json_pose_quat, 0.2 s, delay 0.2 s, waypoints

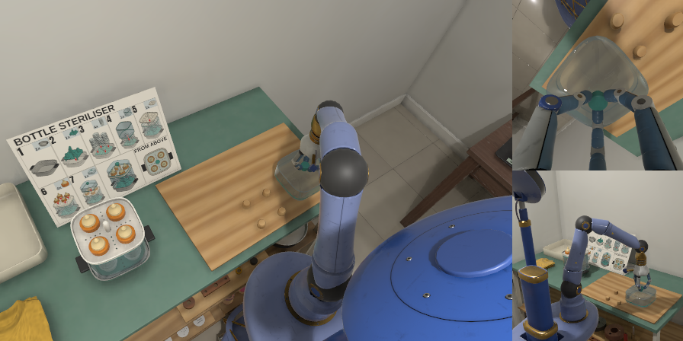R 389 -221 138, 1 0 -100, 97 26 1, 21, tips 0 -18 145, 16 9 145, -17 10 145. Base. Camera 2 428 1111, 38 -42 -82, -58 -81 14
{"arm": {"position": [0.389, -0.221, 0.138], "rotation": [0.004, 0.609, 0.793, 0.002], "gripper": 0.021, "thumb": [0.000, -0.018, 0.145], "index": [0.016, 0.009, 0.145], "middle": [-0.017, 0.010, 0.145]}, "base": [0.000, 0.000, 0.000]}

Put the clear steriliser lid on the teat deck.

{"arm": {"position": [0.413, -0.126, 0.178], "rotation": [0.001, 0.609, 0.793, 0.002], "gripper": 0.007, "thumb": [0.000, 0.007, 0.130], "index": [-0.014, -0.008, 0.122], "middle": [0.014, -0.008, 0.122]}}
